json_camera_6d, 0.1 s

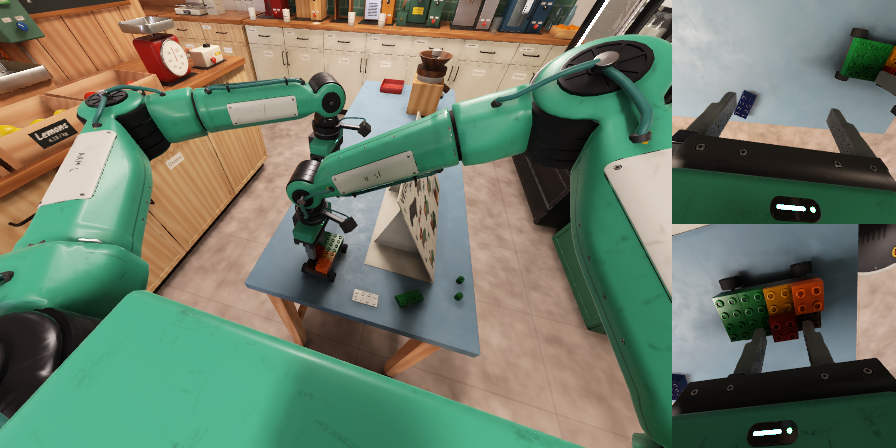R -52 59 589, 0 65 76, -36 71 -60, 44. L -22 -142 642, 0 64 77, -35 72 -60, 110. Base. Head 17 50. Camera 573, 0 -64 -77
{"right": {"position": [-0.052, 0.059, 0.589], "rotation": [0.935, 0.271, -0.229, -0.355, 0.714, -0.604], "gripper": 0.044}, "left": {"position": [-0.022, -0.142, 0.642], "rotation": [0.935, 0.272, -0.226, -0.354, 0.715, -0.603], "gripper": 0.110}, "base": [0.000, 0.000, 0.000], "head": [0.302, 0.868]}

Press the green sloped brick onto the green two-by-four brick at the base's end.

{"right": {"position": [-0.045, 0.053, 0.573], "rotation": [0.967, 0.194, -0.166, -0.256, 0.738, -0.625], "gripper": 0.084}, "left": {"position": [-0.022, -0.142, 0.642], "rotation": [0.936, 0.273, -0.224, -0.353, 0.715, -0.603], "gripper": 0.110}, "base": [0.000, 0.000, 0.000], "head": [0.301, 0.868]}
